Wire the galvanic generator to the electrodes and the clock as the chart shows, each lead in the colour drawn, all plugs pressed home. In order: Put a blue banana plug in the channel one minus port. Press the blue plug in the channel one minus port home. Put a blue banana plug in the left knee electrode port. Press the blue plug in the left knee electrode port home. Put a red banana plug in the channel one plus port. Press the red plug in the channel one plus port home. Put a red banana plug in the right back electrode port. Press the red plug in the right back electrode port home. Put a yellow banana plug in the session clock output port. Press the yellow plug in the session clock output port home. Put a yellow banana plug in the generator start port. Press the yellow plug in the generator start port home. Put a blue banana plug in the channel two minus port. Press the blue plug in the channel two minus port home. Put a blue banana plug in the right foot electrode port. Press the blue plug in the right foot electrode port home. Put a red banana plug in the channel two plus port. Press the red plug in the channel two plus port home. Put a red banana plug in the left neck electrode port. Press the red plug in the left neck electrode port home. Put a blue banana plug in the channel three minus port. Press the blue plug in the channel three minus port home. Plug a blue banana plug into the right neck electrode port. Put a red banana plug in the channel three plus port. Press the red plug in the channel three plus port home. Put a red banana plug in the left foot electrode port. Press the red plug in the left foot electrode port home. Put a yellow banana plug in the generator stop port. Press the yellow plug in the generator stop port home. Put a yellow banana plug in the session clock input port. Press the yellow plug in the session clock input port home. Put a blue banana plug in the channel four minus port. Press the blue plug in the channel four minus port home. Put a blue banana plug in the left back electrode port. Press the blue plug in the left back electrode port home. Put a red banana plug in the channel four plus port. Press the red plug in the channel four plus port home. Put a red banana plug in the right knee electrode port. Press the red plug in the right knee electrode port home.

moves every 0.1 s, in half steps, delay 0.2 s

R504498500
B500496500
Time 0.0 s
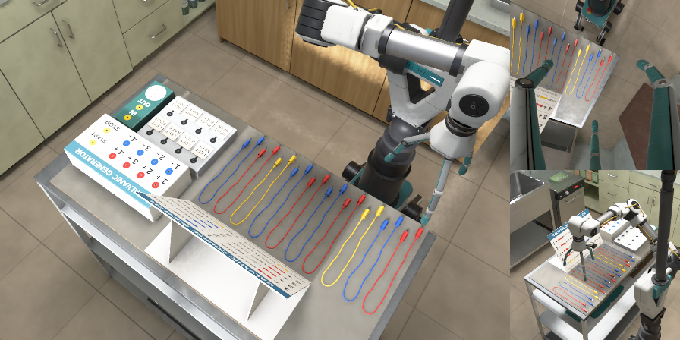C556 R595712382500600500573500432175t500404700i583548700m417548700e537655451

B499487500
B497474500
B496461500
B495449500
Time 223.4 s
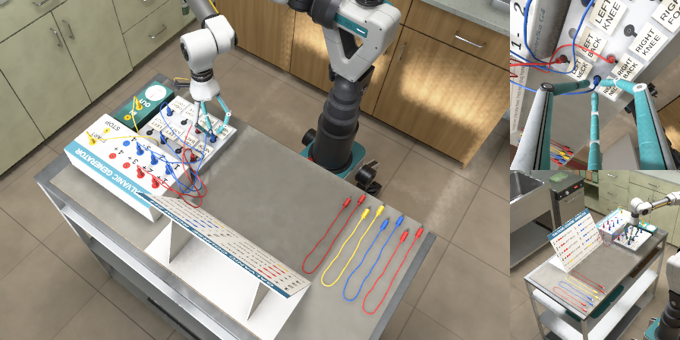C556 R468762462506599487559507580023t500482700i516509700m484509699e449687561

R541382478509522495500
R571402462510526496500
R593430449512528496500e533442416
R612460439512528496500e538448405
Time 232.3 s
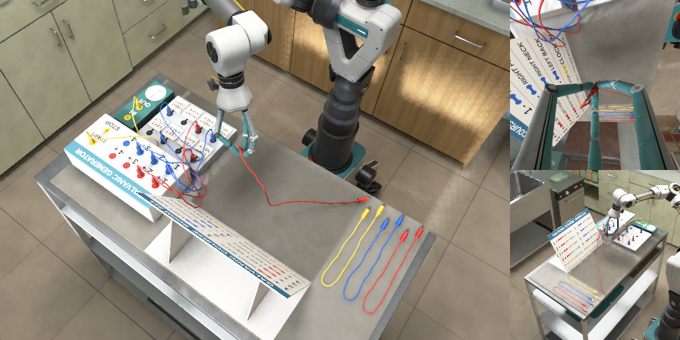C556 R486733421510595470596499527008t500491698i510506698m492505699e458674534

R364500521478486511500e467546573
R366500522478486511500e471548568
R366500522478488511500e476544561
R366498522478488511500m518484491e480544556
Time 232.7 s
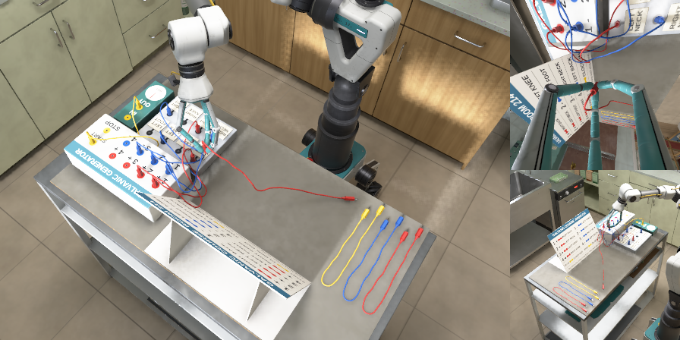C556 R464734423508591460594507534008t500491698i510506698m492505699e453679544

R366498522478488513500e483542549
R364500521478488513500e486542542
R366510522478488513500e485546533
R369520521478488513500e490546526
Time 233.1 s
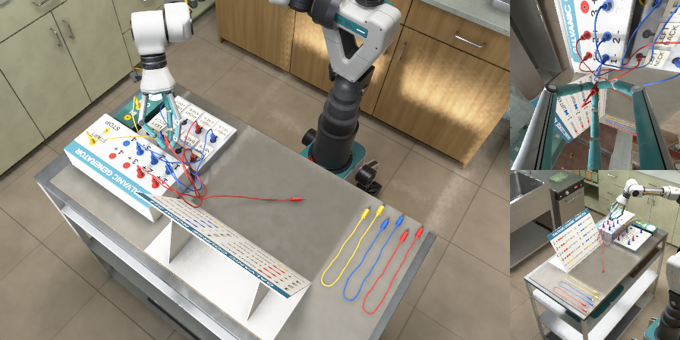C556 R440733427507586449590517540008t500491698i510506698m491505699e449686554

R387546520480488513500
R407572517482490512500
R440588511
R470584505
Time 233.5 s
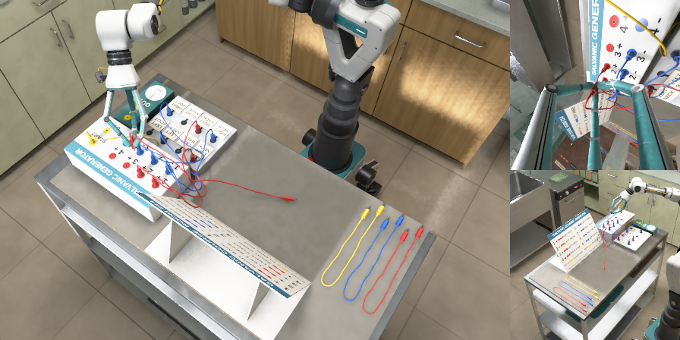C556 R417737430505579439585528544008t500491698i510506698m491505699e447694559

R493556501
R503528499
hold
R504498500t499514495i486490494m518484490
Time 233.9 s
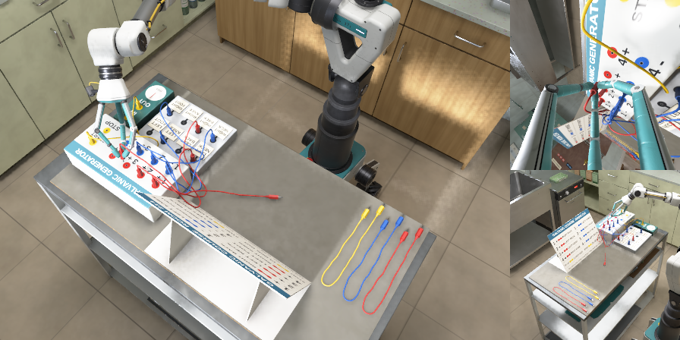C556 R408751431504576435583533544008t500491698i510506698m491505699e446702561

hold
hold
hold
hold
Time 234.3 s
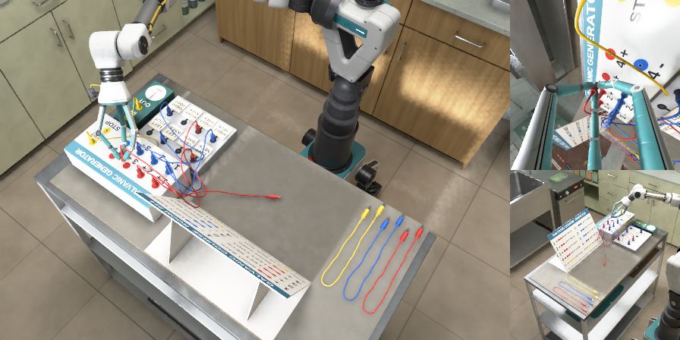C556 R408752431504576435583533544008t500491698i510506698m491504699e446703561

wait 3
R504496500
R505496498
Re501494496
R504496500
hold
hold
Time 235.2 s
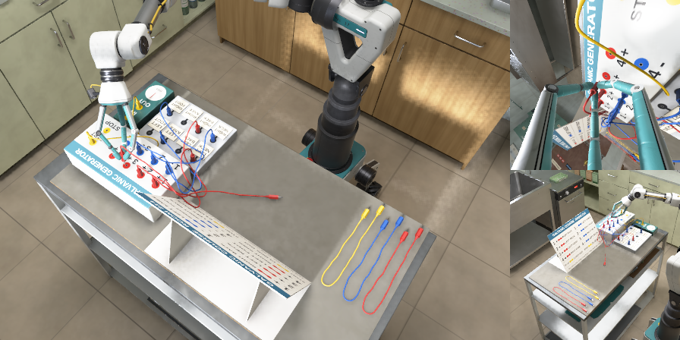C556 R409752430504576435583533544008t500491698i510506698m491504699e446702561

R504502495515502500500
R506504491530502499500
R508502486543504500500
R508504486545504501500t499515494i487491494m519484489
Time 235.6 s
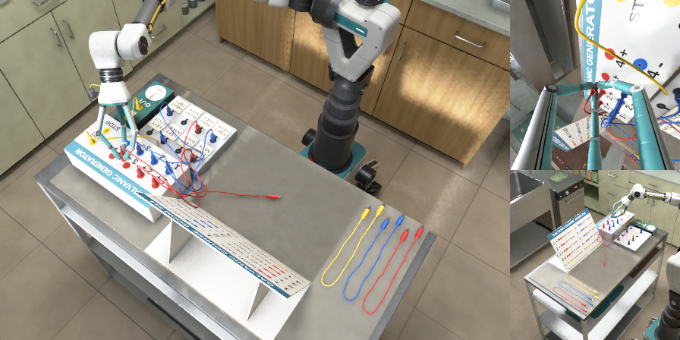C556 R408753430504579438584531545008t500491698i510506698m491504699e446701560

R506504491533504503500t499517494i484489493m522482488
R505508498t499516494i487490494m519484489
R501508503t499515495i487491495
R501506503t499515495
